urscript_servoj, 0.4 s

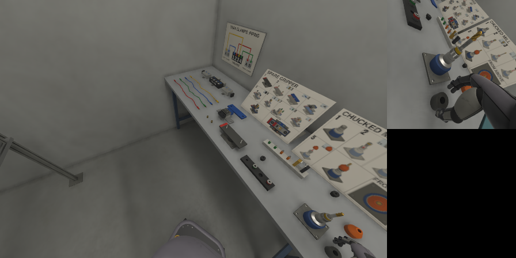R joints 140 39 -38 117 -64 33 15, 358 -400 43, 0 0 -100, 100 0 0, 46, tips 12 10 105, 20 69 105, 6 69 106, -9 34 55. Torso joints 786. Base. Camera 116 39 656, 56 35 -75, 53 -85 0
servoj([2.4508, 0.6827, -0.6704, 2.0499, -1.1254, 0.5753, 0.2531])
rq_move(111)
set_thumb([0.012, 0.010, 0.105])
set_index([0.020, 0.069, 0.105])
set_middle([0.006, 0.069, 0.106])
set_ring([-0.009, 0.034, 0.055])
set_torso([0.786])
set_base([0.000, 0.000, 0.0000])

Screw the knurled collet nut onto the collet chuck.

servoj([2.3675, 0.7209, -0.6186, 2.0122, -1.0709, 0.5931, 0.1951])
set_index([0.020, 0.068, 0.105])
set_base([0.000, 0.000, 0.0003])
